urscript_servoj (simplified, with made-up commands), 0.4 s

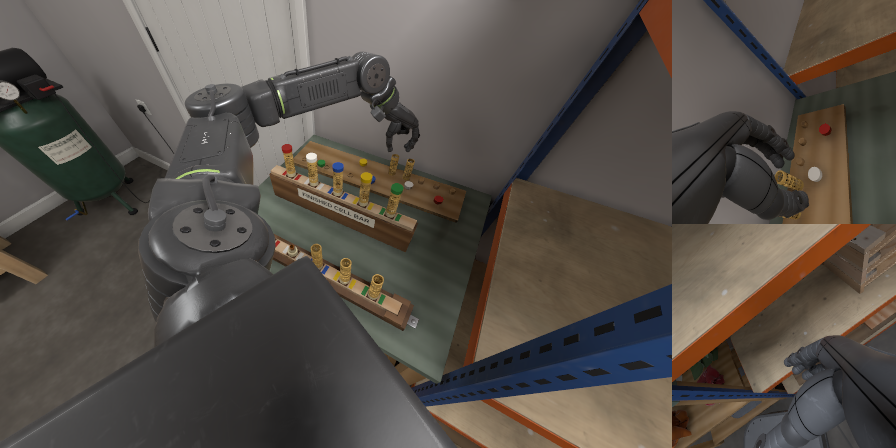R joints 111 126 -132 125 -76 56 -141, 264 -329 105, -14 87 -48, 76 -21 -62, 81, tips 13 -10 103, 18 89 104, 3 90 105, -11 90 102, -24 88 86. L joints 67 73 -64 86 95 -58 -19, 553 406 196, -1 -1 -100, -88 47 0, 32, tips 12 -17 105, 20 -61 106, 5 -62 105, -8 -34 55, -18 -33 50. Torso joints 793. Base. Head 53 53. Camera 96 60 595, 36 49 -80, 80 -60 0
right: servoj([1.9318, 2.2049, -2.3025, 2.1846, -1.3227, 0.9825, -2.4558])
right: rq_move(0)
right: set_thumb([0.013, -0.010, 0.103])
right: set_index([0.018, 0.089, 0.104])
right: set_middle([0.003, 0.090, 0.105])
right: set_ring([-0.011, 0.090, 0.102])
right: set_little([-0.024, 0.088, 0.086])
left: servoj([1.1674, 1.2663, -1.1131, 1.5048, 1.6521, -1.0176, -0.3269])
left: rq_move(154)
left: set_thumb([0.012, -0.017, 0.105])
left: set_index([0.020, -0.061, 0.106])
left: set_middle([0.005, -0.062, 0.105])
left: set_ring([-0.008, -0.034, 0.055])
left: set_little([-0.018, -0.033, 0.050])
set_torso([0.793])
set_base([0.000, 0.000, 0.0000])
set_head([0.9323, 0.9200])

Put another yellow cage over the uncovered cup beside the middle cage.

right: servoj([1.9298, 2.2076, -2.2960, 2.1877, -1.3208, 0.9869, -2.4550])
left: servoj([1.2151, 0.9670, -1.1903, 1.0741, 1.4136, -0.9065, -0.0945])
left: set_index([0.020, -0.062, 0.106])
set_torso([0.792])
set_base([0.000, 0.000, -0.0002])
